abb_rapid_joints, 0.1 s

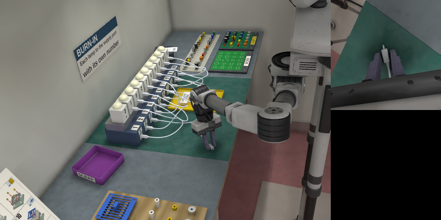R joints -92 102 93 136 83 90 -1, 515 161 14, -14 12 -98, 68 73 -1, 20. Torso joints 561. Base. Camera 209 1192 926, 35 -75 -56, -93 -34 -13
MoveAbsJ [-91.9,101.8,92.5,136.2,83.1,90.2,-0.6], vmax, fine, tool0;
g_MoveTo 20.2;
Set_torso [561.0];
Set_base [0.0,0.0,0.0];

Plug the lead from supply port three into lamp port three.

g_MoveTo 0.2;
